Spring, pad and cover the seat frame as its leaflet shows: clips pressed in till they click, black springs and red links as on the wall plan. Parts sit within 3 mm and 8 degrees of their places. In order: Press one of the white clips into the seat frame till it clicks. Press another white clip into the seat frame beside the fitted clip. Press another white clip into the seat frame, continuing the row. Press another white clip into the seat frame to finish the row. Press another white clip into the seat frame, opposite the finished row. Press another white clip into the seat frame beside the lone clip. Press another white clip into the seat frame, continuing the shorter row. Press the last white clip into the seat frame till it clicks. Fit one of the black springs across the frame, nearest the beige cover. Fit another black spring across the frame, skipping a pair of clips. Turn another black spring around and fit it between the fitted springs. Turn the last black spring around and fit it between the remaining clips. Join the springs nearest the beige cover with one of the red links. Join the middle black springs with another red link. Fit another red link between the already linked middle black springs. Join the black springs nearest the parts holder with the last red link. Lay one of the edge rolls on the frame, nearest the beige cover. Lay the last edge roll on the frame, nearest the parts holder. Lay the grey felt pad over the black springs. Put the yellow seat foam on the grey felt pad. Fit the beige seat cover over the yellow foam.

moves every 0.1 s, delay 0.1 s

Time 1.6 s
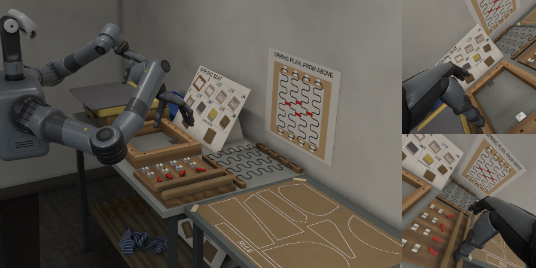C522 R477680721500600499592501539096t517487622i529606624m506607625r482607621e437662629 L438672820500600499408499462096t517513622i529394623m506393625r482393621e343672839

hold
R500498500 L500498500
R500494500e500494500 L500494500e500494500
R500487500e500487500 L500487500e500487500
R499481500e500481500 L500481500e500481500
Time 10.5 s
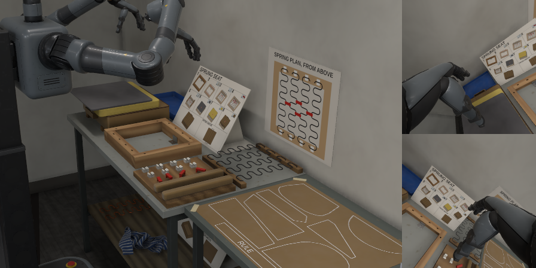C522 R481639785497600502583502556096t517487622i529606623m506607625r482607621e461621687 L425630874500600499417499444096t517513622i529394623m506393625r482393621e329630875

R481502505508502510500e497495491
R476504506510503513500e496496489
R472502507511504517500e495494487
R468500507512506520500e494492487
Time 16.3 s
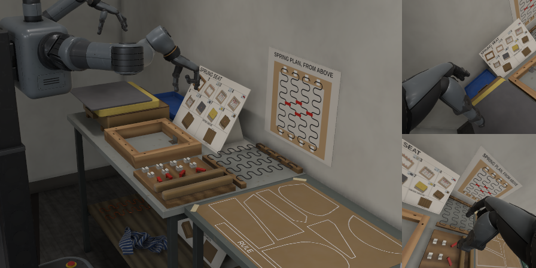C522 R489663762500600500597500524038t517507624i526579625m506544575r487540567e449609665 L401634888508600501407507463096t517513622i529394623m506393625r482393621e303641866

R500555500t500508500i500496500e504526505 L453509528501512497500
R500555499t500498500i500497500e503526506 L454509527501511497500
R500555499t500507499i499488498m500500498r500500498e501529505 L458509524501510497500
R500555500t500502500i500500499m500499500r500499500e500531506 L464507520501509498500
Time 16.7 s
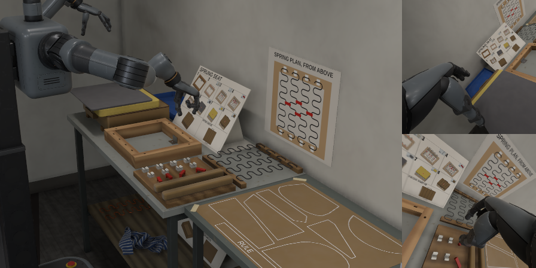C522 R490687762499600500597501524025t517516624i526572625m506544575r487540567e450620667 L380638900514599502403514480096t517513622i529394623m506393625r482393621e295652857

R500554500i500501500r500500501e499532508 L472505515501507499500
R501552499t500501500i501506501m500500501r500500501e498529508 L479504512501506499500
R501546499500500499500e498525508 L489503507
R500540500
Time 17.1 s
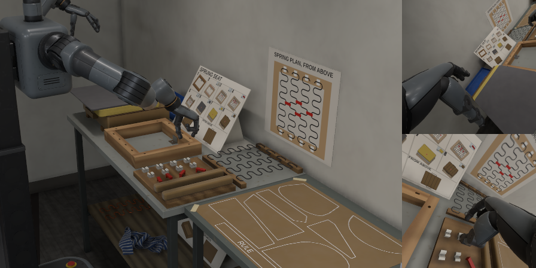C522 R489710762499600500597501524022t517519624i526571625m506543575r487540567e450634670 L367641907518598502402518491096t517513622i529394623m506393625r482393621e293655854

R500531500
R500523499500500500500
R500513499
R500504500
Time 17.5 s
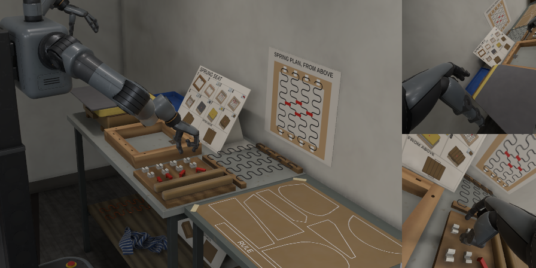C522 R489725762500600500597500524021t517520624i526572625m506544575r487540567e449642673 L366641907517598502402518492096t517513622i529394623m506393625r482393621e293655854

hold
hold
R499505504t500503500i500498500
R498511507501499500500t500506500i500495500
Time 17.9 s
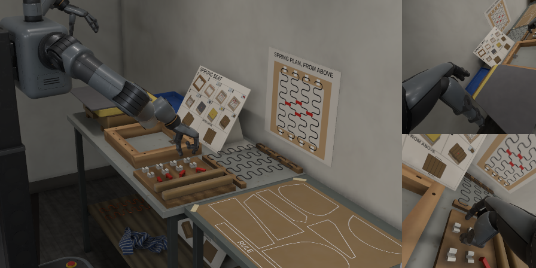C522 R489726762500600500597500524021t517520624i526572625m506544575r487540567e449643673 L366641907517598502402518492096t517513622i529394623m506393625r482393621e293654854

R498514507
R499514504t500505500i500495500
R499511502t500504500i500495500
R499508500t500504500i500495500
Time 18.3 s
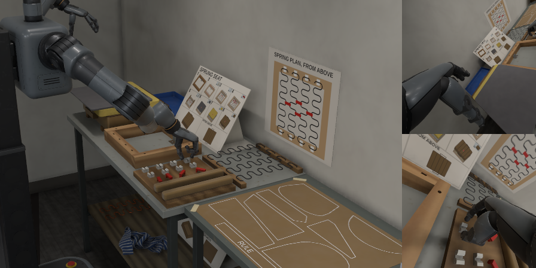C522 R489732765500600500597500524012t517527624i525566625m506544575r487540567e448647676 L366641907517598502402517492096t517513622i529394623m506393625r482393621e293654854

Rt499504500i499495500
R500502499t499500500i500499500
Rt501510497i499490496m500500498r500500498
Rt502520493i498481492m500500497r500500497
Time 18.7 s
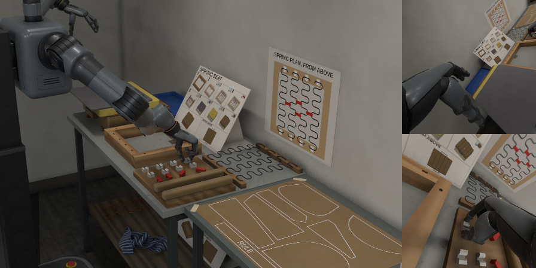C522 R489733765500600501597500524009t516528624i525563625m506544575r487540567e448648677 L366641907517598502402518492096t517513622i529394623m506393625r482393621e293654854

Rt504527490i498475489m500500497r500500497
Rm500500497r500500497
R500498500m500500497r500500497
R500487500m500500497r500500497
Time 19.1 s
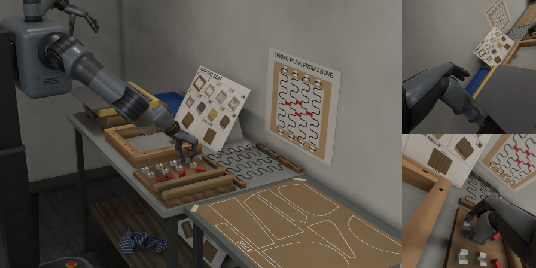C522 R489733765500600501597500524005t515531623i525561624m506544571r487540563e448648677 L366641907517598502402518492096t517513622i529394623m506393625r482393621e293654854

R500475502m500500497r500500497e505485495
R497467511e508485500
R494465523t507525491i498475489m500500497r500501497e509493509
R490477537e510506523
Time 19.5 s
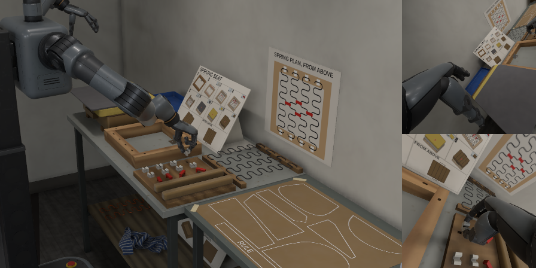C522 R488722768500600501597500524005t514531623i525561624m506544568r487540559e450644676 L366641907517598502402518492096t517513622i529394623m506393625r482393621e293655854

R488491548t508525491m500500497e510517536
R487500552r500501499e508521543
R487501553e505520545
R487501552e503517547
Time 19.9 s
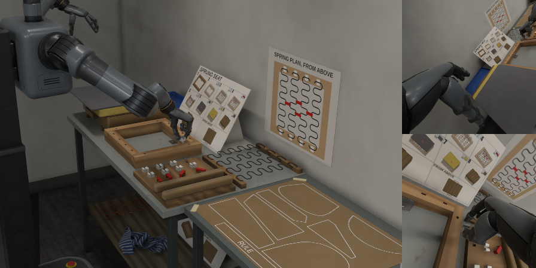C522 R483719788500600501597500524005t515531623i525561624m506544564r487542557e453649690 L366641907517598502402517492096t517513622i529394623m506393625r482393621e293655854

R487501551e500514547
R486501551e498511548
R486501551e495508548
R487501552e492505549
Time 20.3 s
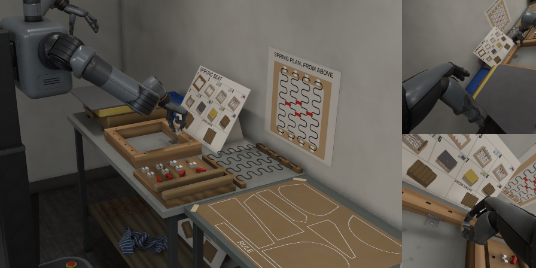C522 R477719810499600500597501524005t515531623i525561624m506544564r487542557e454656711 L366641907517598502402517492096t517513622i529394623m506393625r482393621e293655854

R487501552e489503549
R487501551501499500500e486500549
R487501549t508525490m500501499r500501499e484498548
R489500545e482496544
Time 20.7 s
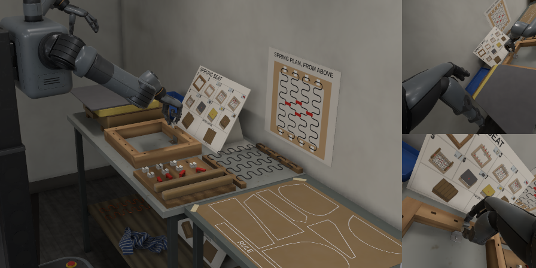C522 R471720832499600500597501525005t515531623i525561624m506544564r487542557e449657733 L366641907517598502402517492096t517513622i529394623m506393625r482393621e293654854

R490500539e481495539
R492500531501500499500e482494532
R494500524e485495525
R497500513
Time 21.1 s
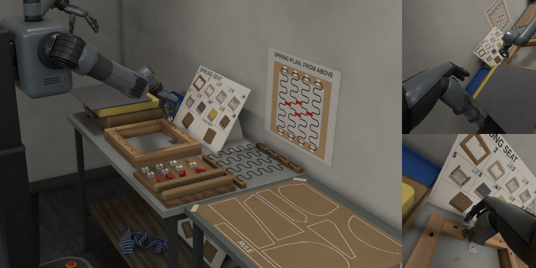C522 R466720850500600500597500525006t516531623i525562625m506545563r486543556e439654753 L366641907517598502402518492096t517513622i529394623m506393625r482393621e293654854

R499500504
L500499499
hold
R501500499
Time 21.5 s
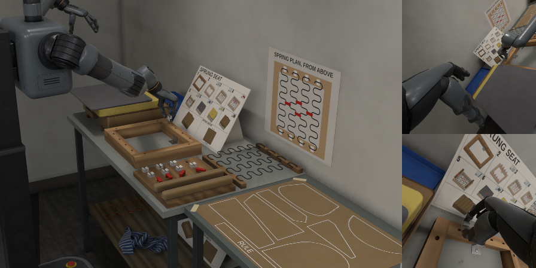C522 R466720851500600501597500525006t516531623i525562625m506545563r486543556e438654754 L366641907517598502402518492096t517513622i529394623m506393625r482393621e293655854

hold
hold
R501500500
hold
hold
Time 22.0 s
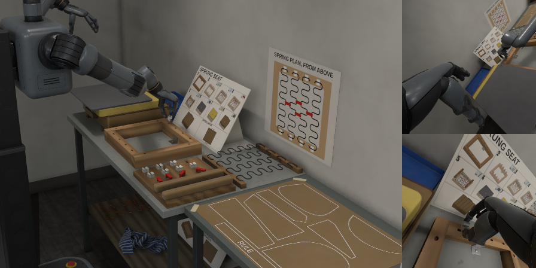C522 R466720851500600501597500525006t516531623i525562625m506545563r486543556e438654754 L366641907517598502402518492096t517513622i529394623m506393625r482393621e293655854

Rt508525491i498474488
hold
R499502500499501500500
R498505500498502498500
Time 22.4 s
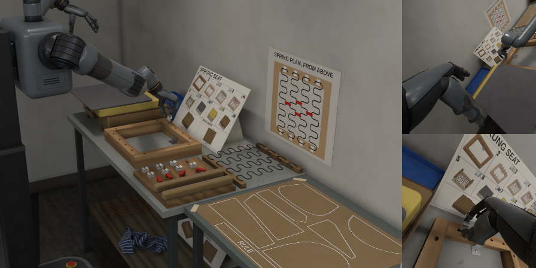C522 R466720851500600501597500525006t518530623i525562625m506545563r486543556e438654754 L366641907517598502402518492096t517513622i529394623m506393625r482393621e293655854

R498506500
R498505501
R500505500
R500505499
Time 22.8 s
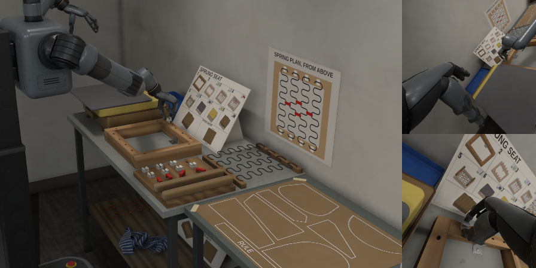C522 R466723851501600499597499523007t519530623i525562625m506545563r486543556e436654756 L366641907517598502402518492096t517513622i529394623m506393625r482393621e293655854

R500504499
hold
hold
hold
